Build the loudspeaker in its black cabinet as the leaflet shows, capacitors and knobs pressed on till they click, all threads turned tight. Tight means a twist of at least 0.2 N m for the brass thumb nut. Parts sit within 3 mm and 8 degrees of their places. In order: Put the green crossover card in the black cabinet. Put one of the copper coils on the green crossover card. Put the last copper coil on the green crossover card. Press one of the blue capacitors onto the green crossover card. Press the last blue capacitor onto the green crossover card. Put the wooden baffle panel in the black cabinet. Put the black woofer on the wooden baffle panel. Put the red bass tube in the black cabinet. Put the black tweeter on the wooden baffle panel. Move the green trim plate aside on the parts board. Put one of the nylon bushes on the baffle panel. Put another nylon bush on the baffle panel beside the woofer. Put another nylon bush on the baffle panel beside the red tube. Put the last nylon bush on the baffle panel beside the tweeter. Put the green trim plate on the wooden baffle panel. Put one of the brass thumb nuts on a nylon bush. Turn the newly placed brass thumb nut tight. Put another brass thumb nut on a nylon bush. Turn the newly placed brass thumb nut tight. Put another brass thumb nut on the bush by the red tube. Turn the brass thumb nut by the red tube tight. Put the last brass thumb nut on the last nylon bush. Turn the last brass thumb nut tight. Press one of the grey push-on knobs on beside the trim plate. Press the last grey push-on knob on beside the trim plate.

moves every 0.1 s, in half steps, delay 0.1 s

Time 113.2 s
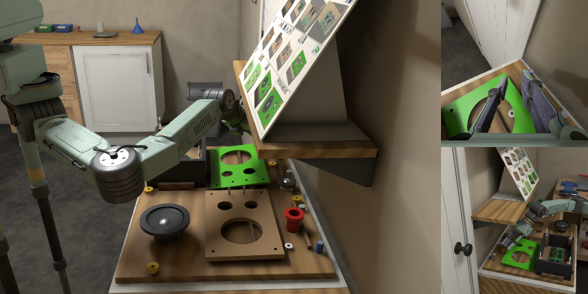C526 R528621522549563560583487445026e445596411

R595522526504512510500
R577520519499508514500
R557518512497506514500
R528514507496504508500
R508510502
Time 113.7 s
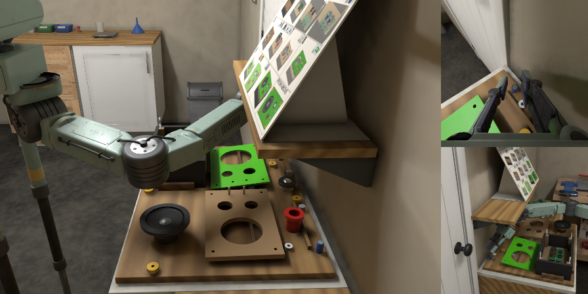C526 R548626527547568557579497439026e457597428

hold
R500504498
R500504500
hold
hold
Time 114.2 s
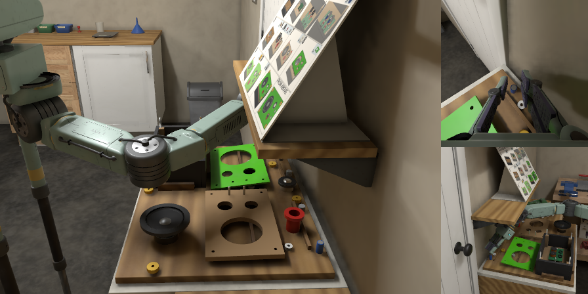C526 R548627527547568556579496439026e457597428

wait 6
R500510498492500508500
R498518498485500517500
R500522502481500521500
R502524502481500519500
R502522502485500515500
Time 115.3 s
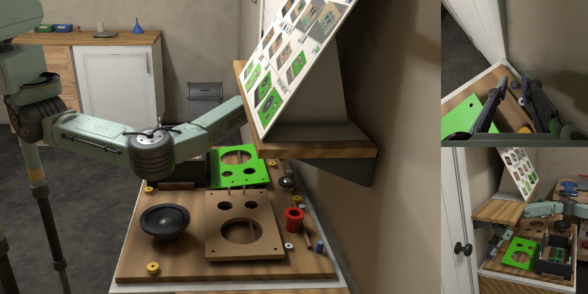C526 R548630527540577550579498439026e460593433

R502518502488500510500
R502510502494500506500
hold
hold
R500500500500500500474
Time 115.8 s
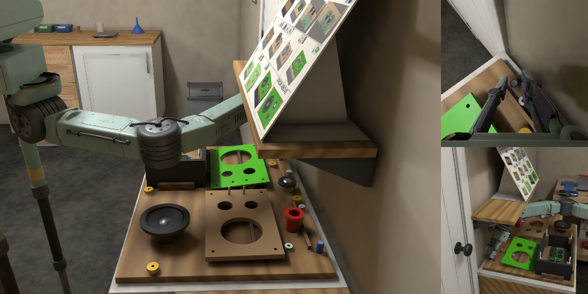C526 R549634527533584543579500439026e463591439

hold
hold
hold
hold
hold
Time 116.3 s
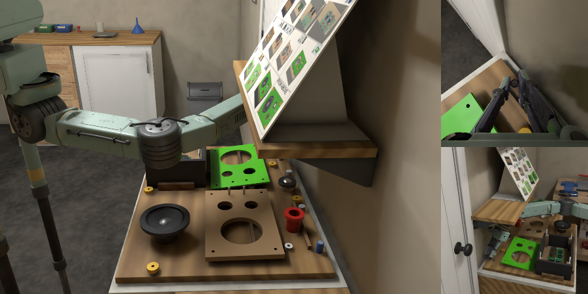C526 R549634527533584543579500439015e463591439

R498498500500500498500
R494490496506500492500
R488478492513500483500
R465476485517500475500
R441476478517498471500
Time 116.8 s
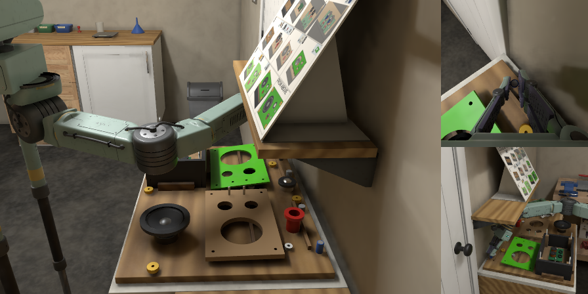C526 R547631526540578548579497439015e461592434

R419468473511494476500
R407458472503490482500e443506422
R403456470494490492500e449486436
R405460468488488502500e460464454
R407464466484488511500e464454461
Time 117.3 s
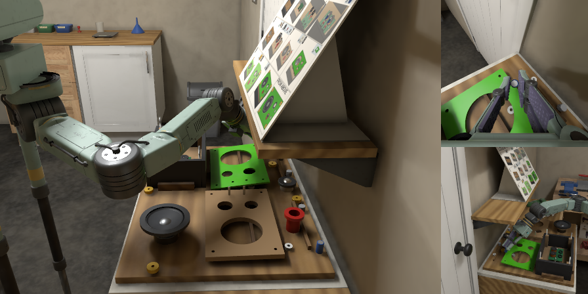C526 R524622519550568553581485443015e446594412

R404464464485486515500
R406466462487486515500
R406464458489486516500
R404466456491486516500
R404468456493486516500
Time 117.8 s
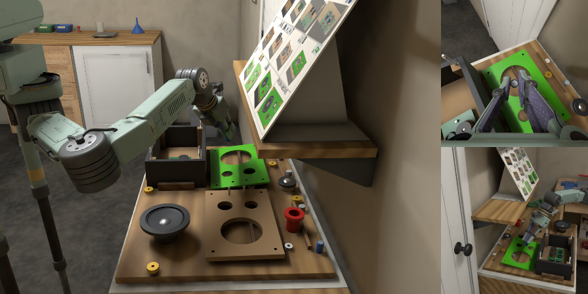C526 R499612509536579550588489454015e435584402

R404478456495486514500
R404492458497488514500
R404516458498488512500
R408538458498488510500
R414554461500488508500
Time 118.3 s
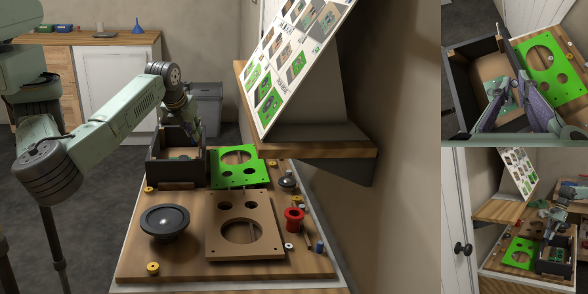C526 R474611497523583550593496464015e420584392

R423562465500490506500
R445558476
R469546485498496502500
R486526495
R496510498500498502500
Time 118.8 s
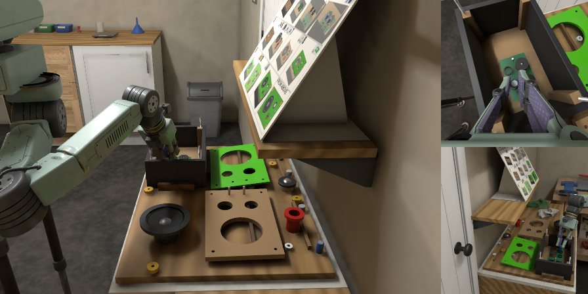C526 R459625491517584552595499469015e403596385

hold
hold
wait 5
R500502500
R500504500
R500506500
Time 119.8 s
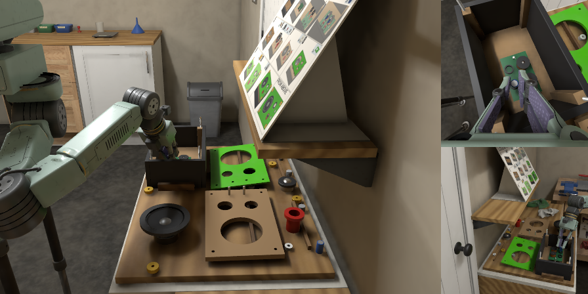C526 R459625491516584552595500470015e402598385

R500506500
R500506500
R500508500
R500508500
R500510500
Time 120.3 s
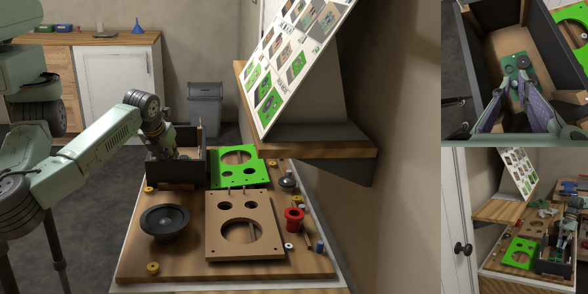C526 R459626491517584552595500470015e402598385

R500510500498500500500
hold
hold
R500510500
R500514500
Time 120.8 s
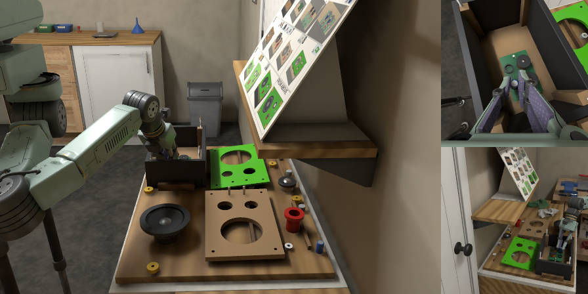C526 R459627491517584552595499470015e402598385

R500518500
R500518500
R502518502
R502518502
R502512502
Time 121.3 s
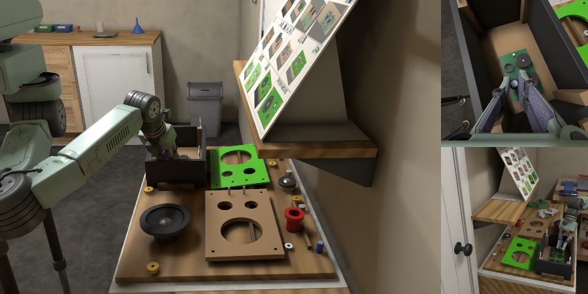C526 R459628490516585551595500470015e403598385

R502506502
R502502502
R500498502
hold
R500498500
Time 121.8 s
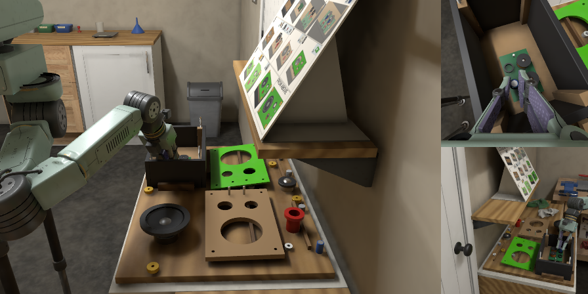C526 R459628491516584551595500470015e402598385

hold
hold
R500500500
R500502500500500500510
R500502500500500500508
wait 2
R500496500
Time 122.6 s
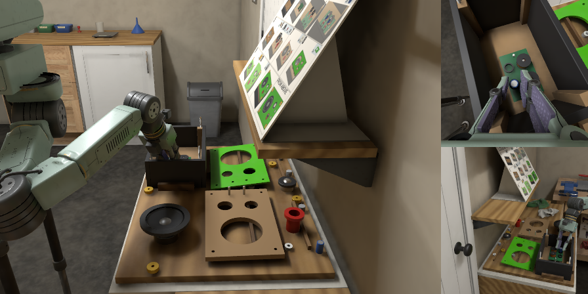C526 R459628491516584551595500470023e402598385

R502474498500502498500
R508448492498504496500
R523430473498512498500
R540424454498518498503
R554432440498524496500
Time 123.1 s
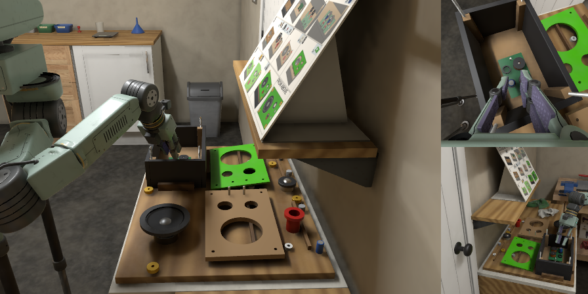C526 R462619488520585550594498466023e402593385

R563444431498526496500
R569466429500528496500
R577482427500528494500
R579496427500528492500
R579506425502528490500
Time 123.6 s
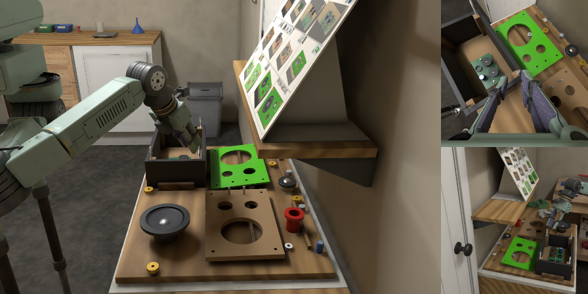C526 R478606471533584543584495445026e398586384

R577514425504528488500
R577518425503526486500
R573522425503526486500
R573526423505526486500
R573528423505526484500
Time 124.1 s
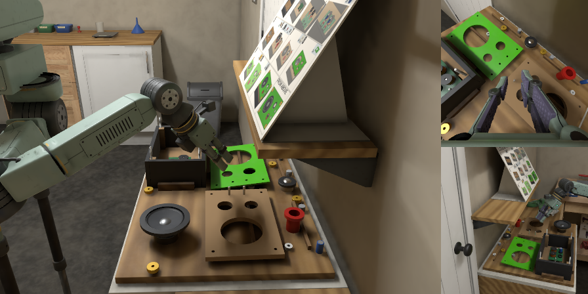C526 R498609451551579535567489427026e395590383

R575528423507526484500
R575526427507524486500
R577522429508524490500
R581518431508524492500
R583514431508524494500
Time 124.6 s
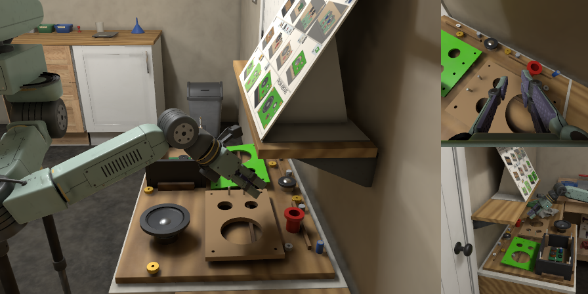C526 R518616431566570527548488413026e397599384

R585516435508522498500
R588518436510522502500
R588522438508522502500
R584526443508522504500
R568530455506518504500
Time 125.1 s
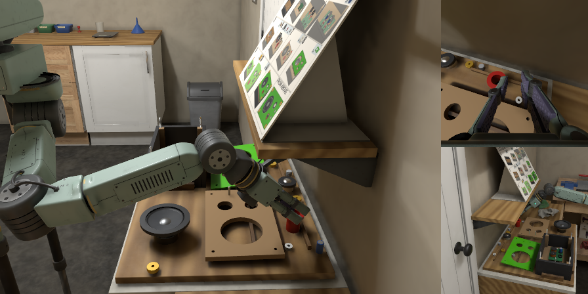C526 R541620413571568519530496405026e410600388

R549528470502512504500
R525522485
R510512498
R502506502
hold
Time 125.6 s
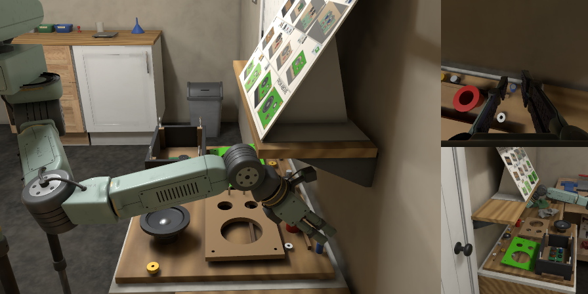C526 R552626406570569515522499402026e420600392

R500502500500502500500
hold
hold
hold
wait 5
R498512502498500510500
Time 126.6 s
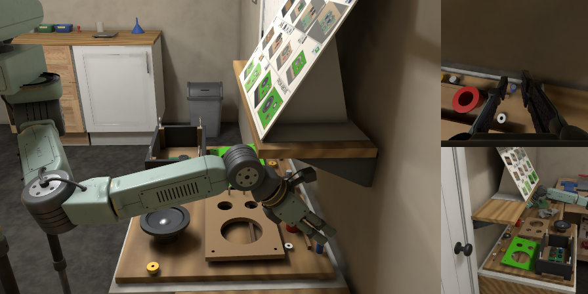C526 R552626406571569514521499402026e419600392

R498522504497500520500
R502526504495500524500
R504528502495500524500
R506524500497500520500
R504518500497500514500
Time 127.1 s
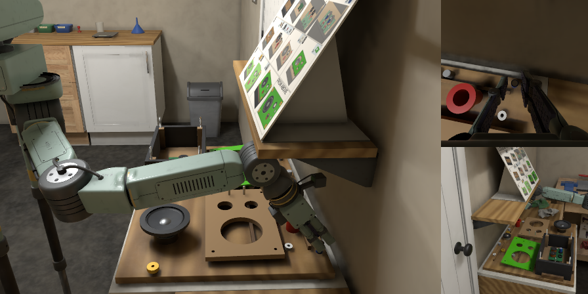C526 R552632407557581512521500402026e426596396

R502510500
hold
hold
R500500500500500500474
hold
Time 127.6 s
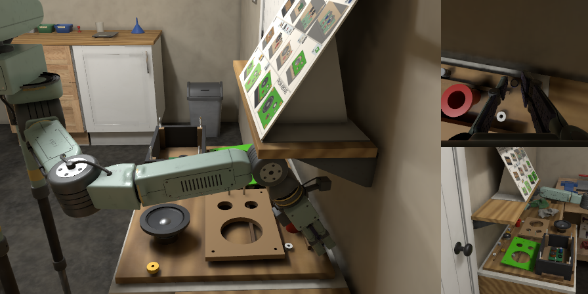C526 R552634407554584511521500402026e430595398

hold
hold
hold
hold
R498498500500500498500
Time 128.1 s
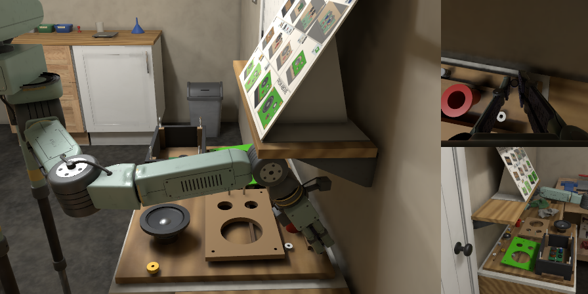C526 R552634407553584511521500402015e430595398

R494488500504500490500
R484476501505498482500
R457462514507490476500
R429452529505482478500
R412448544501478484500e412524463
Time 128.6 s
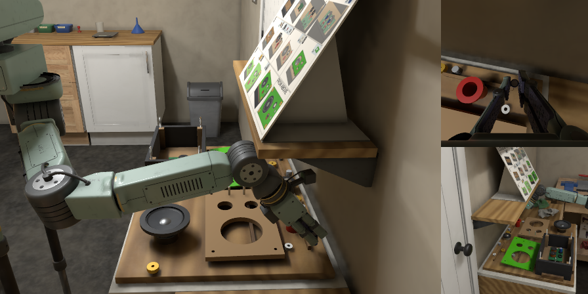C526 R546628409564575516525499403015e421598393

R412454556498476492500
R413466566492474498500
R415476571490474500500
R415482579488474502500
R417484583488474504500
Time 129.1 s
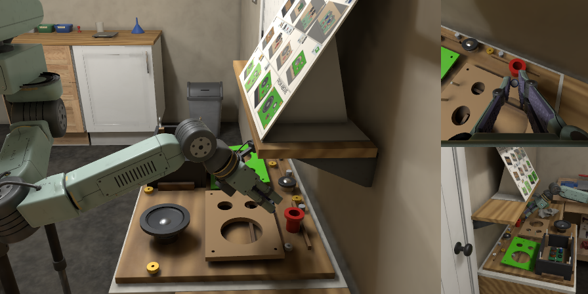C526 R523618425564572525545492411015e402600385

R421478585488474508500
R425472587490474512500
R431464589493474514500
R437460587493474514500
R439456588495476516500
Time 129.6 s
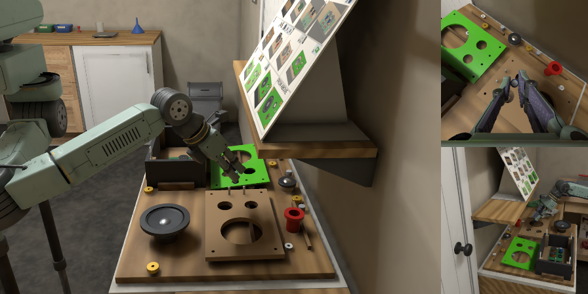C526 R503611447552579531564488424015e397593384

R440456590497476516500
R437460589499476514500
R435466589501474514500
R432474591500474512500
R429488587502474510500
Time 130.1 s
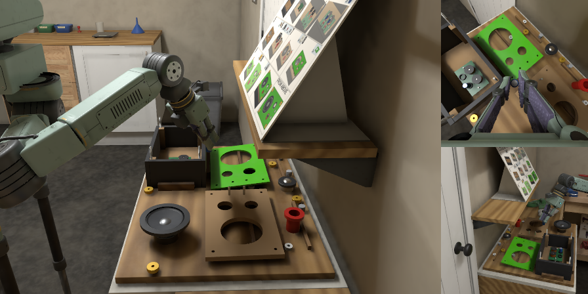C526 R487601470535586538579495439015e405581386

R427512587504474506500
R429536583504474504500
R435556575504476504500
R437568569504478502500
R440576562506480500500
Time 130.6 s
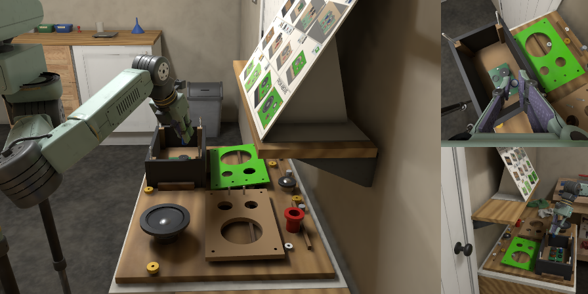C526 R469608491522586547591499458015e411583388

R448576552504482498500
R463566535504486500500
R479552519502492500500
R492526506
hold
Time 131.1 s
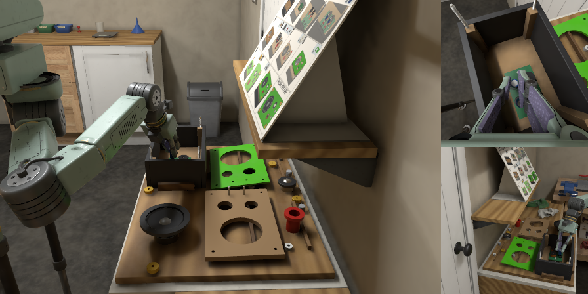C526 R459625501517584552595500469015e413594389

R500500500
hold
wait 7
R500502498
hold
R498504498502500500500
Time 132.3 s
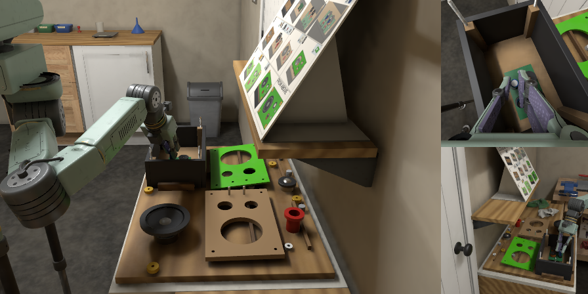C526 R459626501517584551595500469015e413594389

R498506500
R500506500
R500506500
R500508500
R500510500
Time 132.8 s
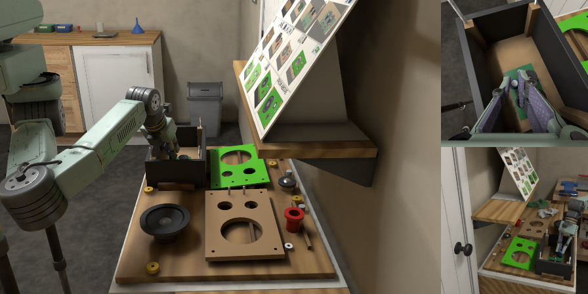C526 R459627500517584552595500469015e412595388

hold
hold
hold
R502510500
R502514500
R502516500
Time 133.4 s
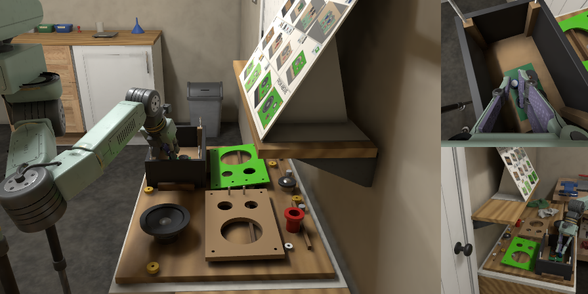C526 R459627500517583553595500469015e411596388

R500518500
R500516500
hold
R502510500
R502504500
